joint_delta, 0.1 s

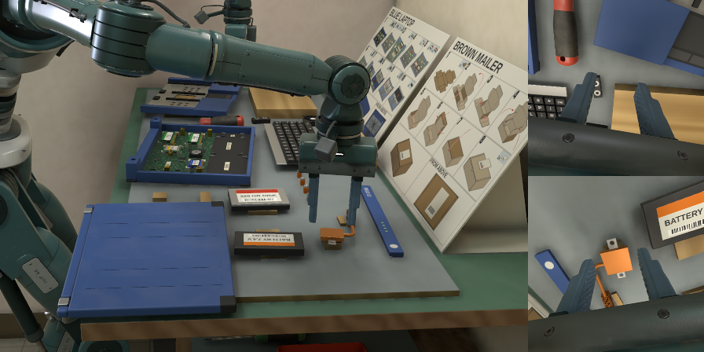R joints 82 75 -94 73 -88 78 -67, 440 -555 68, 0 0 -100, -91 42 0, 47. L joints 101 28 -110 88 -79 75 -146, 506 123 123, 0 0 -100, 38 92 0, 44. Torso joints 418. Base. Camera 3 -1402 506, 33 87 -37, 94 -34 3

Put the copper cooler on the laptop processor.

R495493495501485494506500 L500500500499500500500500 B500500500
